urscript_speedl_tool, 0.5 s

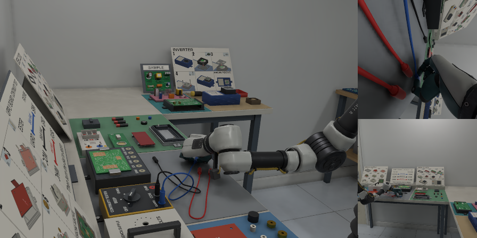R 83 474 1090, 16 67 72, -97 -3 24, 1, tips 18 34 106, 19 57 108, 7 43 64, -10 41 57, -21 41 51. Base. Camera 1328, 2 29 96, 100 -6 0

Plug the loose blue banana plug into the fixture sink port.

speedl(in_tool([-0.036, 0.036, -0.105, -0.06, 0.39, 0.05]), a=5)
rq_move(255)
set_thumb([-0.001, -0.007, 0.004])
set_index([-0.002, 0.006, 0.003])
set_middle([0.000, 0.004, -0.002])
set_ring([-0.001, 0.005, -0.003])
set_little([0.000, 0.000, 0.000])
set_base([0.000, 0.000, 0.000])
